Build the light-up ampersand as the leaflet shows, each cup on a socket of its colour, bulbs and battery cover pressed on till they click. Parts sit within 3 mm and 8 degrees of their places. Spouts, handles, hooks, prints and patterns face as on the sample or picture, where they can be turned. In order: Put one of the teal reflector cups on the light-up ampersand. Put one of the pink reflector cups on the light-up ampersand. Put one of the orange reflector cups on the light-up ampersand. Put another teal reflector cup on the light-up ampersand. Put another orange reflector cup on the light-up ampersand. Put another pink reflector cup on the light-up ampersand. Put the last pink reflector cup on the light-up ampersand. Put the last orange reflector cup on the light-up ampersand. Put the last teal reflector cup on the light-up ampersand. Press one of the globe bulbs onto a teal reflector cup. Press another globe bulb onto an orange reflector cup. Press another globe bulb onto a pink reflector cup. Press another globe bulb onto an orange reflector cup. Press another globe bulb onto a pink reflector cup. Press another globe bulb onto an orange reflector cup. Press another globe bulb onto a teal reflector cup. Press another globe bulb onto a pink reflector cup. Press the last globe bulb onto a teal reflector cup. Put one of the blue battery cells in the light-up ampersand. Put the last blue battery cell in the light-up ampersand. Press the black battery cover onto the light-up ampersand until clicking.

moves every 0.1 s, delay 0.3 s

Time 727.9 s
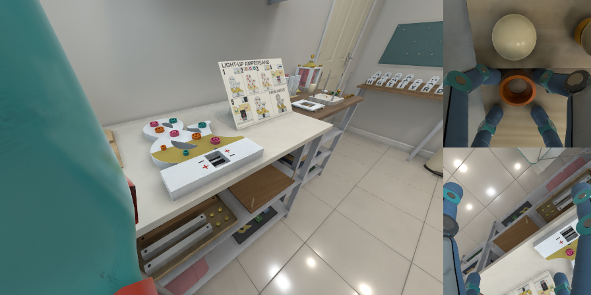C534 R544484279500600500437500577126t500427623i572500623m500572623r428500623e587454225 L344576323500600499513501599047t500530623i531500623m500469623r470500623e375512260 E552534

Li495500500m500505500r505500500
Lt500497499i497500499m500503499r503500499
L500499500t500494497i492500497m500508497r508500497
L500497500t500490496i487500495m500513495r512500495
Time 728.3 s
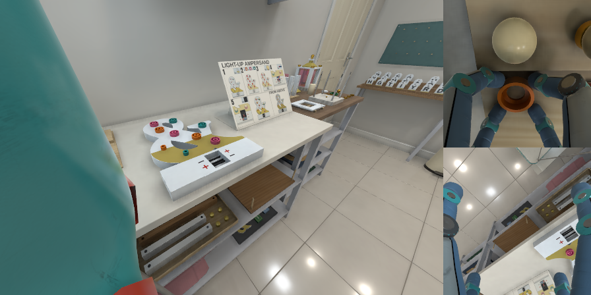C534 R544484279499600500437500577126t500427623i572500623m500572623r428500623e587454225 L344576324500600499513501599035t500523623i525500623m500475623r475500623e375512261 E552534

L500490499t500490496i487500495m500514495r512500495
L501481500
L505471501e496492495
L511464504e496492496
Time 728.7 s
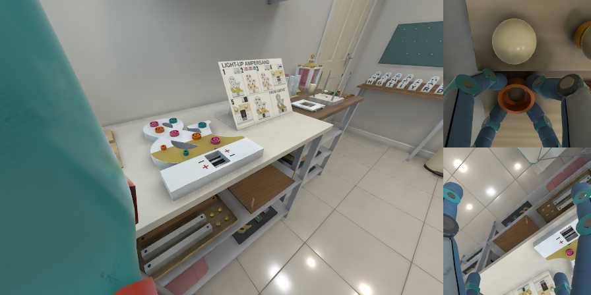C534 R544484279500600500437500577126t500427623i572500623m500572623r428500623e587454225 L344576324500600499513501599031t500521623i523500622m500477623r478500622e375512261 E552534

L523464508
L535468513
L544477516
L549487517
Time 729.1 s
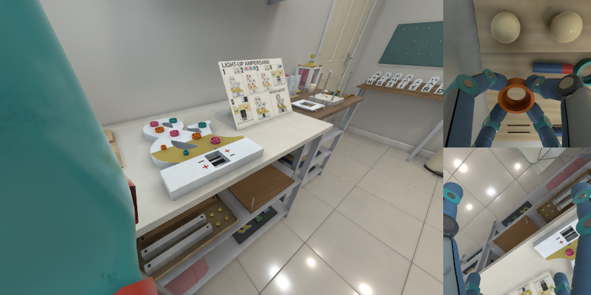C534 R544484279500600500437500577126t500427623i572500623m500572623r428500623e587454225 L347563325499600499513501599031t500521623i522500622m500477623r478500622e373509259 E552534

L551495516e506514514
L551498516e508517517
L552499515501499500500e507514519
L552499514e501503520
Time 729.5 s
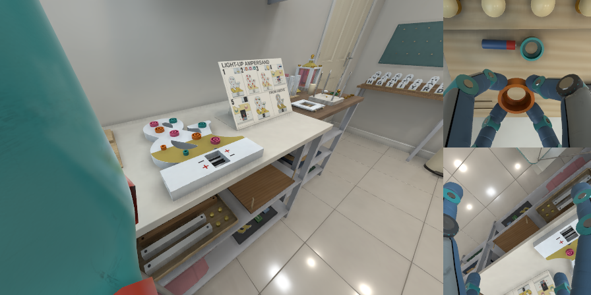C534 R544484279500600500437500577126t500427623i572500623m500572623r428500623e587454225 L367555333499600499513501599030t500521623i522500622m500477623r478500622e373508262 E552534

L553499513500500499500e500500524
L554499512e499496528
L554500510e499493531
L553500509e500492534
